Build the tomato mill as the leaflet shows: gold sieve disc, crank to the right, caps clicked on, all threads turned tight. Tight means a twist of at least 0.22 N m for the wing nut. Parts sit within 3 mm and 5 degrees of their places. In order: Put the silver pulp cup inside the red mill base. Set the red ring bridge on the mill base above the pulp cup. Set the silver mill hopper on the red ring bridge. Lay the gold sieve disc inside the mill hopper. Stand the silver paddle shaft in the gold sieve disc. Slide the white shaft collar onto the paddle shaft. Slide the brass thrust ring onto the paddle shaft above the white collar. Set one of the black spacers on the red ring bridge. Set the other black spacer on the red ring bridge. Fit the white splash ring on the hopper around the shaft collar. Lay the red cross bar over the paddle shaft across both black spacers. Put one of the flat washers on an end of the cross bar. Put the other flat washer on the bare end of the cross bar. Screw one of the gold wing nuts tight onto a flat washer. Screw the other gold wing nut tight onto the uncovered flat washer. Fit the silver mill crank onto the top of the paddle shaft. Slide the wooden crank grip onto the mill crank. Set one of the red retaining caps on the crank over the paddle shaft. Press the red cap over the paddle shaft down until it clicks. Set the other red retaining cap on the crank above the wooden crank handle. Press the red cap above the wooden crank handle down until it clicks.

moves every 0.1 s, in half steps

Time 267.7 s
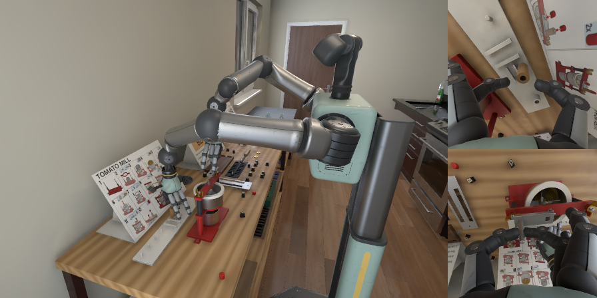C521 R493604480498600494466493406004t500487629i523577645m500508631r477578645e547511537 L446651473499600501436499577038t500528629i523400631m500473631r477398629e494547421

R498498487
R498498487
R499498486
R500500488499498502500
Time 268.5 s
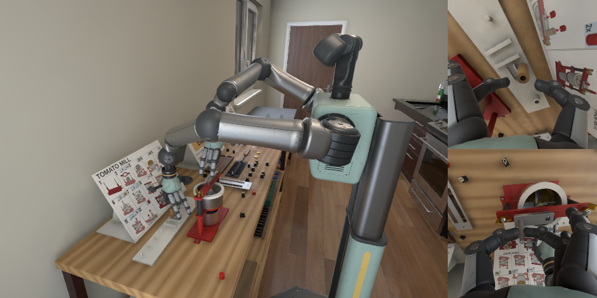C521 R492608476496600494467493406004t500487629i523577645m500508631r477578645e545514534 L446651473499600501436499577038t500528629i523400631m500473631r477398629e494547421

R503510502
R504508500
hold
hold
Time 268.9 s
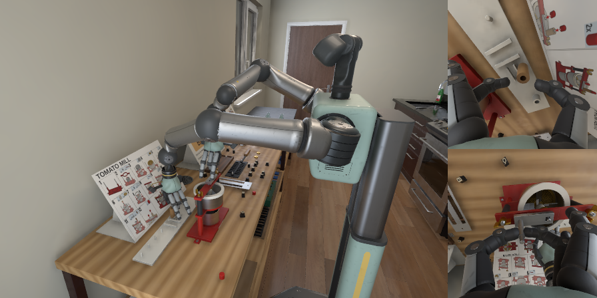C521 R492610476496600494467493406004t500487629i523577645m500508630r477578645e544515534 L446651472499600501436499577038t500528629i523400631m500473631r477398629e494547421

hold
R503504499 L504512500
R503510499 L506526501
L504528500
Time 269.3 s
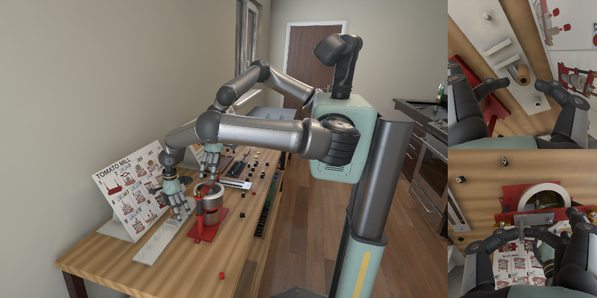C521 R492612476496600494467493406004t500487629i523577645m500508630r477578645e543516534 L447654473500600501436499577038t500528629i523400631m500473631r477398629e494549422

R502500501 L504524500
L504514500
hold
hold
hold
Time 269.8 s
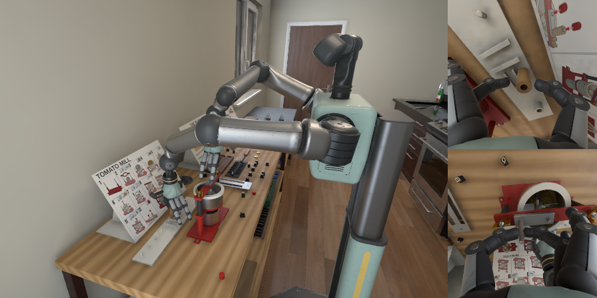C521 R492612476496600494467493406004t500487629i523577645m500508630r477578645e543516534 L447658473499600501436499577038t500528629i523400631m500473631r477398629e494551422

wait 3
Rt500512494m500476480
hold
hold
Rt500506497m500487491 Lt500494500i500498498m500504500
Rt500500499m500499500 Lt500491500m500507500
Rt500499500m500501500 Lt500488500m500510500
Lt500490500i500497497m500511500
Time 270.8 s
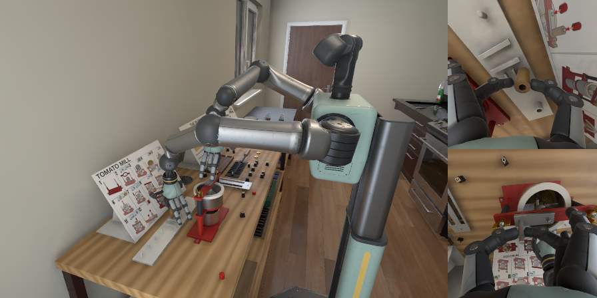C521 R492612476496600494467493406007t500485629i523577645m500510631r477578645e543516534 L447658473499600501436499577022t500520629i523401632m500480631r477398629e494551422

Rt500499500 Lt500502499i500497497m500502498r500500501
Rt500499500i500502499m500501500r500502499 Lt500501498i500499499m500504497r500504503
Rt500495500i500505498m500506500r500505498 Lt500498497i500503502m500508495r500506505
Rt500490501i500514493m500511499r500513493 Lt500496497i500505504r500509507
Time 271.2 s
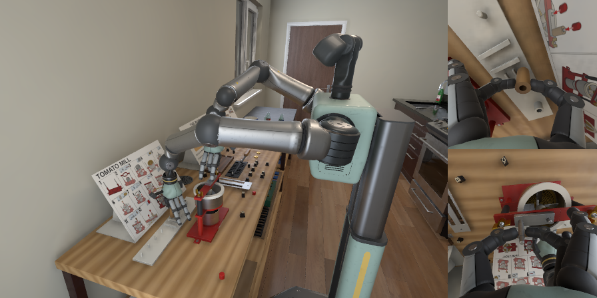C521 R492612476496600494467493406013t500483629i523580643m500513631r477581644e543516534 L447658473499600501436499577018t500520628i523405635m500484629r477405635e494551422

Rt500488500i500514492m500513500r500516491 Lt500494497i500506504m500508497r500506504
Rt500492500i500516490m500509500r500515491 Lt500494498i500504502r500503502
Rt500497500i500513491r500511491 Li500502501
Ri500508494 Lt500494498r500499499
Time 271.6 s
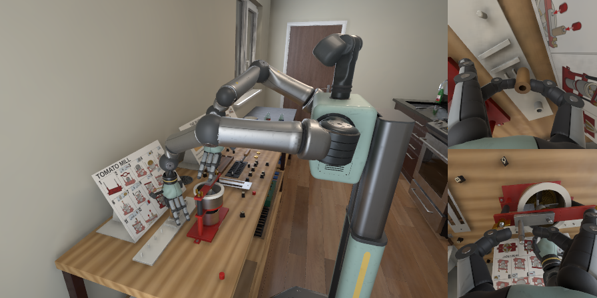C521 R492612476496600494467493406032t500474629i523599632m500524631r477597634e543516534 L447658473499600501436499577017t500519628i523414642m500484629r477413641e494551422

Ri500504496 Li500497498m500509497
Ri500502498
Ri500502498 L504494500
L504490500
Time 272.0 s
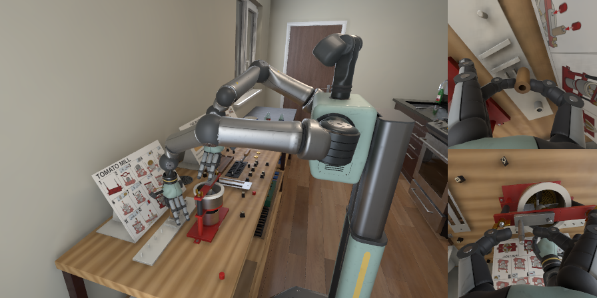C521 R492612476496600494467493406032t500474629i523602630m500524631r477596635e543516534 L447657473499600501436499577017t500519628i523414642m500484630r477416643e493551422

R504484500e504488493 L503480499
R506462501 L503466499
R523458516 L504446500
R549474540503500499500 L504424500
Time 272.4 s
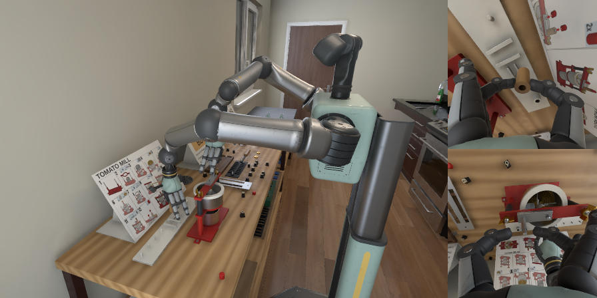C521 R495606478496600494467493406032t500474629i523602629m500524631r477596635e546512535 L447648472499600501436499577017t500519628i523414642m500484630r477416643e494547420

R567498560 L503410502500496500500
R577524567501500498500 L503402502497490501500
R578540566501500498500e525510572 L503400502498484499500
R576544565502500497500 L503402502498482499500
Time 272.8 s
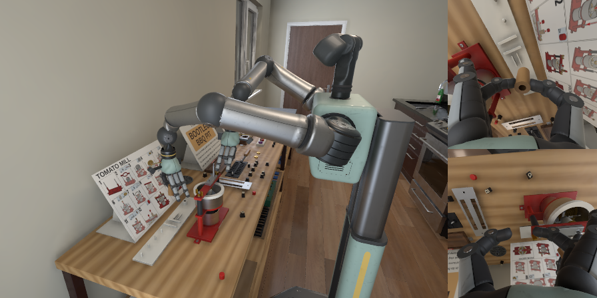C521 R511611492497600496467495406032t500474629i523602629m500524631r477596635e552511551 L447627473499600501429499571017t500519628i523414642m500484630r477416643e495535418

R578542566 L511402502498480499500
R579542564503500499500 L526408503498480499500e519444507
R575546562503500499500 L550422506498480499500e522438494
R573554561504500498500 L574440508497480501500e523440484
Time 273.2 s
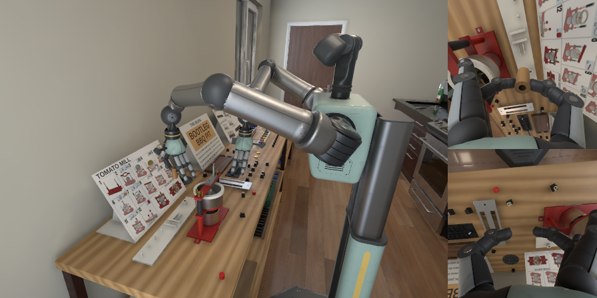C521 R527622506498600497467497406032t500474629i523602629m500524631r477596635e559515566 L454609474499600499419500559017t500519628i523414642m500484630r477416643e499522416

R567564555 L587456509498480499500e520452477
R558572547 L590464508498482499500e522456483
R549584540502500497500 L589464510498482499500e522460485
R539592532 L591464511499480497500e525458489
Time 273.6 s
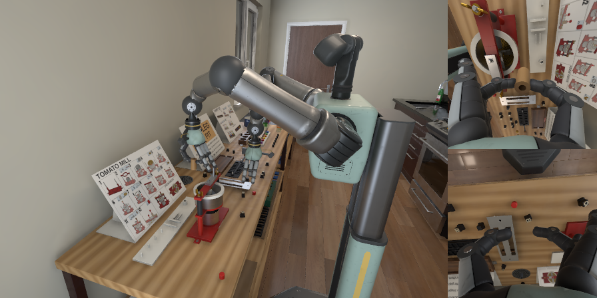C521 R539636515500600498467498406032t500474629i523602629m500524631r477596635e562525575 L472601476499600498413500549017t500519628i523414642m500484630r477416643e504511411

R528596523503500499500 L587464509499480497500e523462492
R517594514e477580508 L581466508499482497500e519472495
R509582505e483584509 L566476506499486497500e519474499
R505562503e489564503 L546490504500492500500e516480505
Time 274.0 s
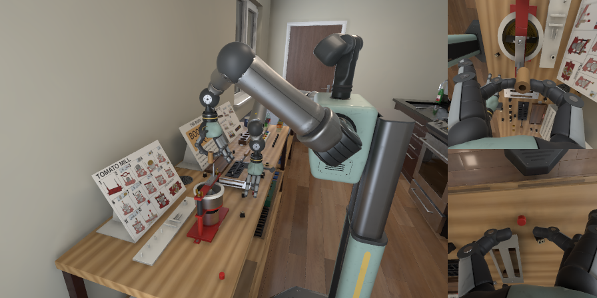C521 R543659519500600499467499406032t500474629i523602629m500524631r477596635e558542578 L490595478500600498407501536017t500519628i523413642m500484630r477416643e509503409

R502536501e494534499 L529498503500496500500
R501512498e496514495
Re500504500
hold
